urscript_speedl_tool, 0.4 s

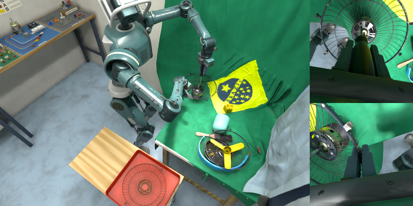R 184 973 831, 31 92 25, -71 40 -58, 5. L 290 842 932, 0 100 -1, 48 -1 -88, 29. Base. Camera 1820, -3 78 62, 100 4 0

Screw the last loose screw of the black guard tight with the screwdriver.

speedl(in_tool([0.000, 0.000, 0.000, 0.00, 0.00, 0.00]), a=5) # right
rq_move(255) # right
speedl(in_tool([0.000, 0.002, 0.011, 0.00, 0.01, -1.54]), a=5) # left
rq_move(255) # left
set_base([0.000, 0.000, 0.000])
